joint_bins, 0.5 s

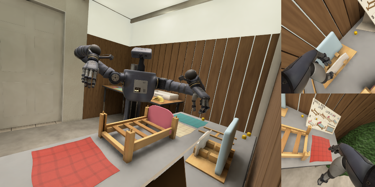R joints 11 120 5 121 104 -57 35, 443 -360 293, 0 0 -100, 100 0 0, 96, tips 15 -12 123, 21 106 124, 4 106 125, -13 107 122, -28 104 102. L joints 84 45 -64 102 55 -97 64, 598 228 221, 1 -1 -100, -96 -28 0, 26, tips 15 -26 124, 24 -67 126, 6 -67 125, -10 -40 66, -21 -39 59. Torso joints 596. Base. Camera 1195 -282 390, -95 26 -16, 24 96 13

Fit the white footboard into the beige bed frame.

128 128 128 128 128 128 128 255 128 128 128 128 128 128 128 128 128 128 128 128 128 128 128 118 113 117 89 99 125 156 69 128 128 128 128 128 128 128 128 128 128 128 128 128 128 128 128 128 128 128
